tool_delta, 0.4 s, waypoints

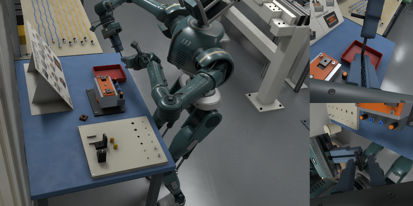R -49 925 1453, 47 71 -53, -47 71 53, 24. L -18 955 1417, -59 47 66, 75 0 66, 4. Base. Camera 1155, 9 65 76, 99 -13 0

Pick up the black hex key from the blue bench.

R500501514500500500478 L500500500500499500496 B500500500
